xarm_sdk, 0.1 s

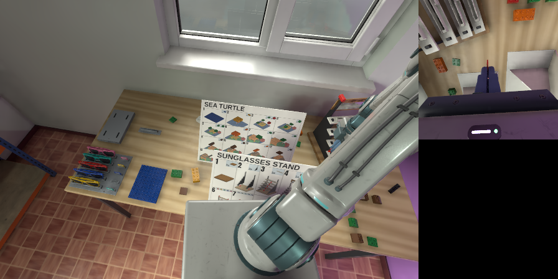R 377 -331 205, 0 3 -100, -99 15 1, 1. Base. Head 0 57. Camera -6 149 870, 54 0 -84, -1 -100 0
arm.set_servo_cartesian([376.8, -330.8, 205.4, 179.7, 1.7, -98.8])
arm.set_gripper_position(10)
base.move(0.0, 0.0, 0.0)
head.move(-0.3, 57.2)

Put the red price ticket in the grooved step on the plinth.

arm.set_servo_cartesian([378.3, -371.1, 177.9, 180.0, 3.2, -95.2])
arm.set_gripper_position(0)
base.move(-0.1, 0.0, 0.0)
head.move(-0.4, 57.2)
